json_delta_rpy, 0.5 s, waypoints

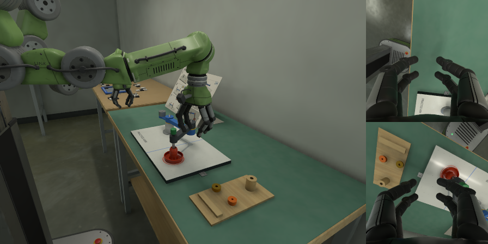R 552 -206 177, 0 0 -100, -58 81 0, 40, tips 18 -28 146, 18 28 147, -18 28 146, -18 -28 146. L 354 386 99, -1 1 -100, 95 30 -1, 36, tips 18 26 146, 18 -26 146, -18 -26 147, -18 26 147. Base. Camera 311 -795 461, 30 88 -38, 95 -31 2

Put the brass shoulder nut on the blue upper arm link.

{"right": {"position": {"x": 27.4, "y": -70.6, "z": -63.8}, "rotation": {"roll": 0.0, "pitch": -0.3, "yaw": 53.2}, "thumb": {"thumb_x": 0.0, "thumb_y": -0.1, "thumb_z": 0.0}, "index": {"index_x": 0.0, "index_y": -0.3, "index_z": -0.8}, "middle": {"middle_x": 0.0, "middle_y": -0.5, "middle_z": -0.1}, "ring": {"ring_x": 0.0, "ring_y": -0.1, "ring_z": -0.1}}, "left": {"position": {"x": -0.2, "y": 0.4, "z": -0.1}, "rotation": {"roll": 0.0, "pitch": 0.0, "yaw": -0.8}, "thumb": {"thumb_x": 0.0, "thumb_y": -0.8, "thumb_z": -0.1}, "index": {"index_x": 0.0, "index_y": -0.3, "index_z": -0.1}, "middle": {"middle_x": 0.0, "middle_y": 0.3, "middle_z": -0.1}, "ring": {"ring_x": 0.0, "ring_y": -0.1, "ring_z": 0.1}}, "base": {"forward": 0.1, "left": 0.1, "turn_left": 0.0}}
